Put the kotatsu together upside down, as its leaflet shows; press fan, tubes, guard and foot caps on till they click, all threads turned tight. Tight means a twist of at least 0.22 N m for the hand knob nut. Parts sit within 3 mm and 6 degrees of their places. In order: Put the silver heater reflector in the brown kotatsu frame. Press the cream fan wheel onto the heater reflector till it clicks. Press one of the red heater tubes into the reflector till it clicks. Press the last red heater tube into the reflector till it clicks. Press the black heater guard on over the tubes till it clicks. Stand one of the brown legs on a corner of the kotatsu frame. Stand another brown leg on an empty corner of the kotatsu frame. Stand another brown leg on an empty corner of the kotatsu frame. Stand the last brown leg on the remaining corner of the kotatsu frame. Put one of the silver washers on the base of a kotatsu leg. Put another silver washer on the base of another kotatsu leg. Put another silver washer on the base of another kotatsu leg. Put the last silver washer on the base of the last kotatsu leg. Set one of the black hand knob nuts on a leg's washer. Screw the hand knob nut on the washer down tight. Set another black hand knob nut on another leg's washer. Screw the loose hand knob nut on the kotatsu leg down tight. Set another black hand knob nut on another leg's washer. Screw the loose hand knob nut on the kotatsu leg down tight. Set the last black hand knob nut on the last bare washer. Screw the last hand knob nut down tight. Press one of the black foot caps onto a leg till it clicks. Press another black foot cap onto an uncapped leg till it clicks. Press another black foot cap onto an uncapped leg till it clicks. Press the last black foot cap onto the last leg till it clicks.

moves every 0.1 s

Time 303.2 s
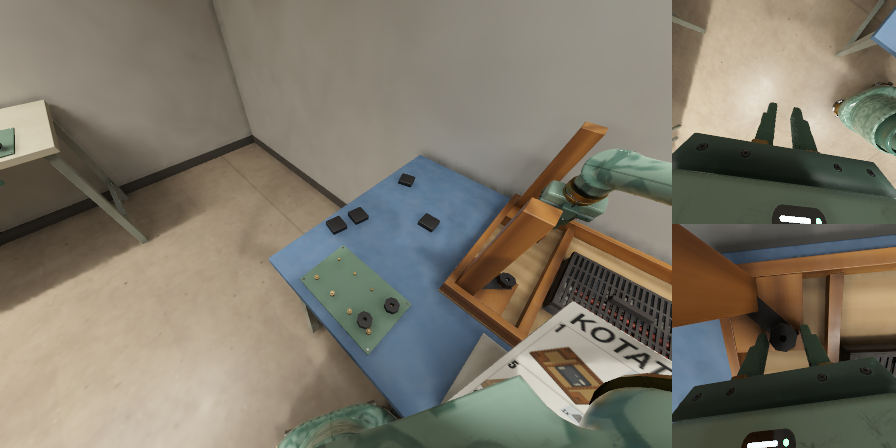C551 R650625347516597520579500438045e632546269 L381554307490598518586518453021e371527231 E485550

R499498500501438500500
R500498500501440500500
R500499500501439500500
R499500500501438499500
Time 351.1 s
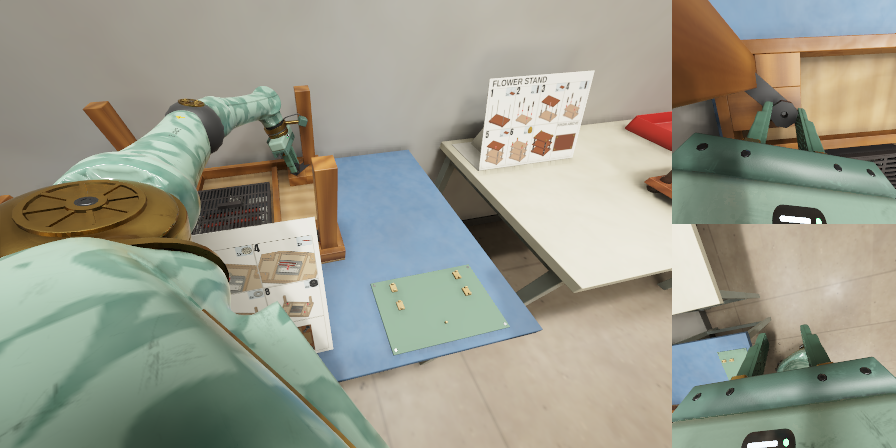C551 R647554224519598510521505402046e612526155 L467624410526596496489499401033e440553342 E548550

L499500501501478501500
L498499501501452501500
L499499500501440500500
L500499500500438499500
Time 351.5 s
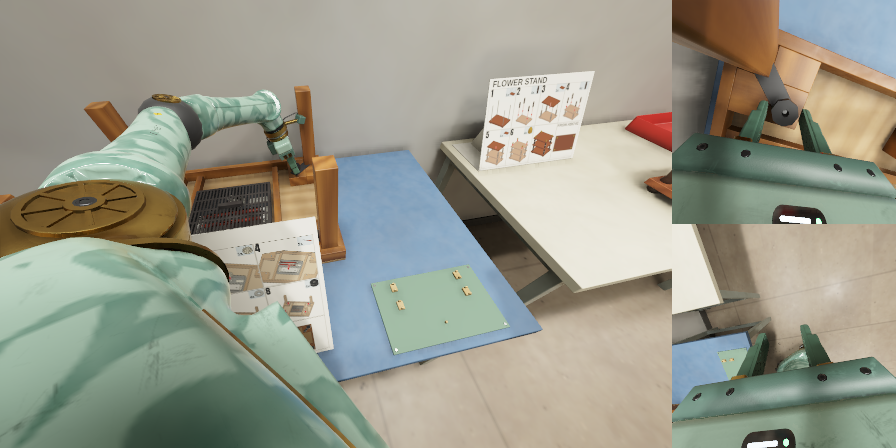C551 R647553224519598510521506402046e613527155 L466624410523597510541500409045e430549340 E548550

L500499500500438499500
L500499500500438499500
L499499500500436499500
L499499500500437499500e512496506
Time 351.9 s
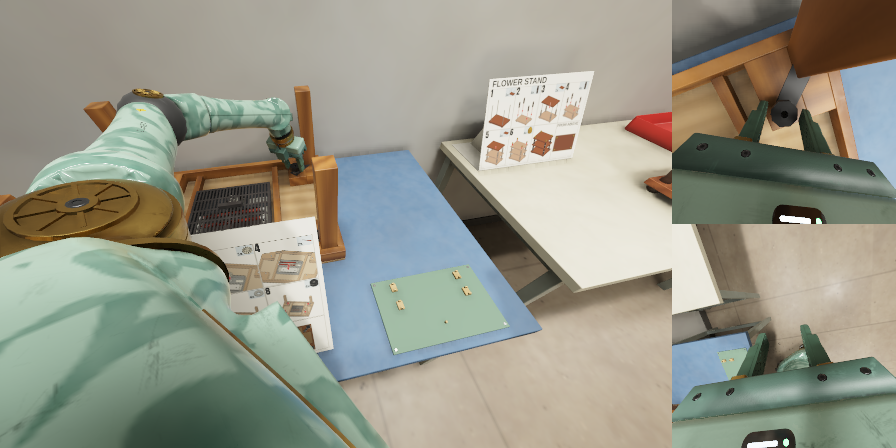C551 R647553224519598510521506402046e612527155 L466624410506597525597500475045e426547339 E548550

L500500500500437499500
L500499500500441500500
L499499500500462500500
L499499500500489500484
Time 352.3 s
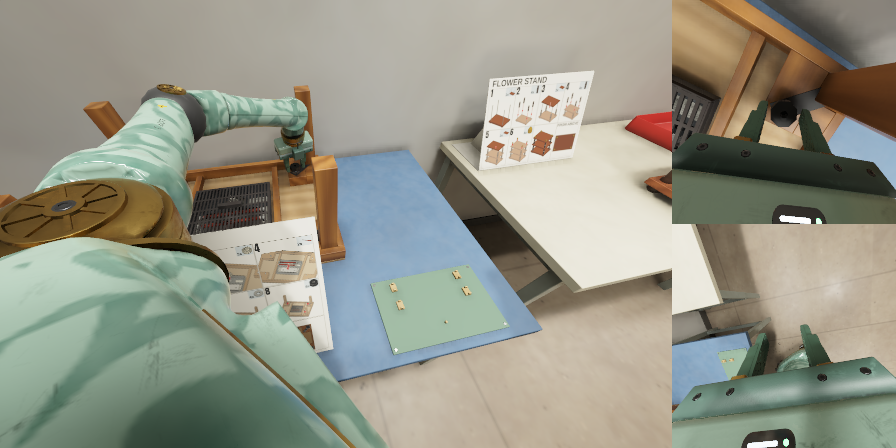C551 R647554224519598510521506402046e612526155 L466624410487596523587500549045e434547342 E548550

L499500500500522500500
L500500499500548500500
L500500499500561500500
L500500499500563501500
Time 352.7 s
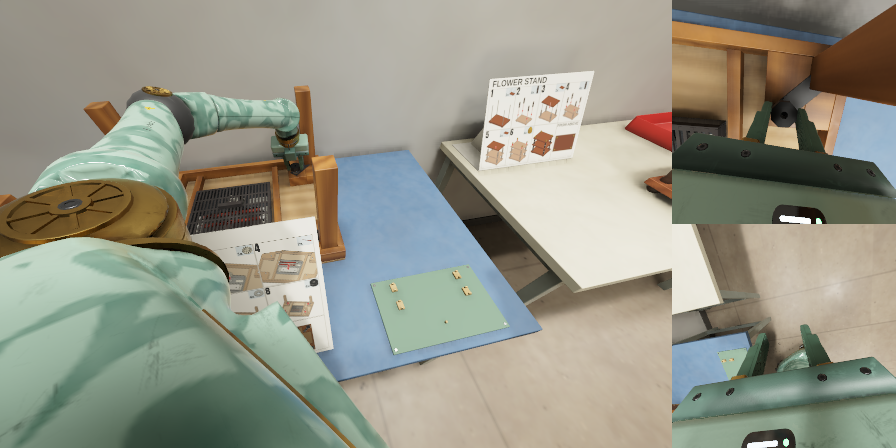C551 R647553224519598510521506402046e612527155 L466624411501597526600500498034e428547339 E548550

L500500499500563501500
L500500499500563501490
L500500499501563501500
L499500499501562501500e518506507
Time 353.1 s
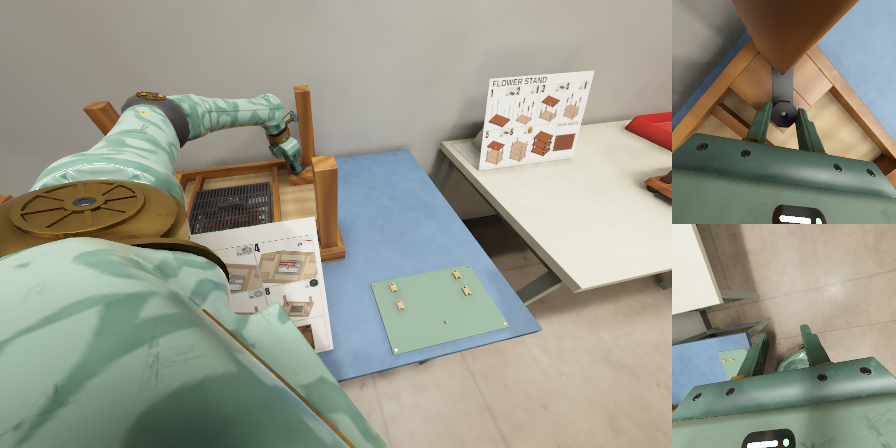C551 R647553224519598510521506402046e612527155 L467624410521597515561499420034e427549339 E548550

L499500499501563501500
L499500499501559501500
L499500499501537500500
L499500500502510500512
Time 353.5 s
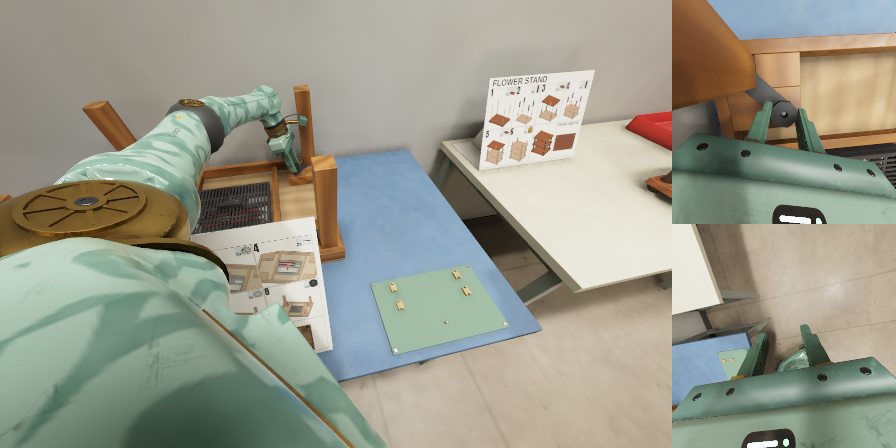C551 R647553223519598510521505402046e612526155 L467623410526596496488499401033e440553342 E548550

L499500501501477501500
L498500501500452501500
L498500501500440500500
L498500500500437500500
